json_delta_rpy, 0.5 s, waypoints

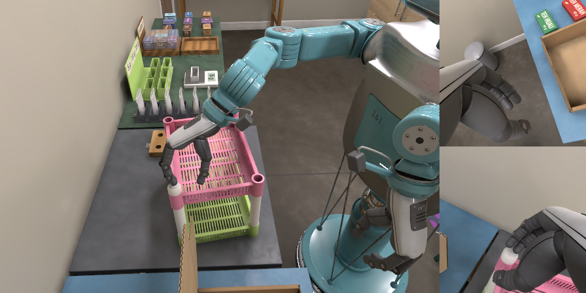R 693 47 268, 14 33 -93, 96 -29 4, 40, tips 15 20 124, 21 73 125, 3 77 129. L 430 281 257, 16 -34 -93, 4 -94 35, 28, tips 15 -26 124, 22 -68 125, 4 -69 125. Base. Camera 744 468 742, -21 -71 -68, -96 29 -1

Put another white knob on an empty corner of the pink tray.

{"right": {"position": {"x": -30.7, "y": -84.6, "z": 3.8}, "rotation": {"roll": 0.4, "pitch": 0.8, "yaw": -1.6}, "grip": 0.41, "thumb": {"thumb_x": 0.1, "thumb_y": -0.3, "thumb_z": 0.0}, "index": {"index_x": 0.0, "index_y": 0.1, "index_z": 0.0}, "middle": {"middle_x": 1.0, "middle_y": -2.6, "middle_z": -3.4}}, "left": {"position": {"x": 0.1, "y": -0.1, "z": 0.2}, "thumb": {"thumb_x": 0.2, "thumb_y": -0.5, "thumb_z": -0.2}, "index": {"index_x": 0.0, "index_y": -0.8, "index_z": -0.3}, "middle": {"middle_x": 0.0, "middle_y": -0.1, "middle_z": 0.0}}, "base": {"forward": 0.2, "left": -0.1, "turn_left": 0.0}}
